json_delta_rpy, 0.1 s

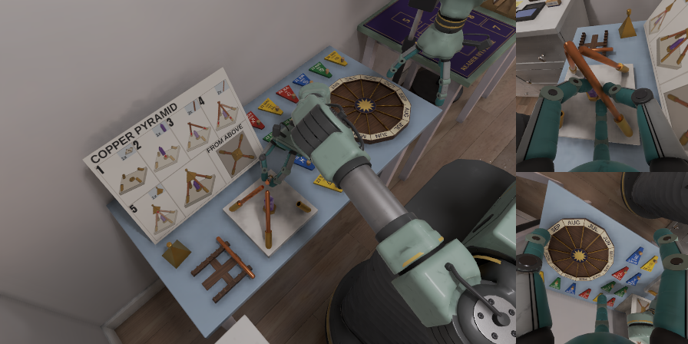R 402 -275 246, 0 0 -100, 0 100 0, 142, tips 0 -82 147, 71 41 147, -71 41 147. L 525 158 106, -16 86 -49, 89 33 30, 21, tips 0 10 146, 19 -12 146, -19 -13 147. Base. Camera 164 454 876, 43 -32 -84, -67 -74 -7

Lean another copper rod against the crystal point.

{"left": {"position": {"x": 1.1, "y": -1.5, "z": -1.9}, "grip": 0.05}}
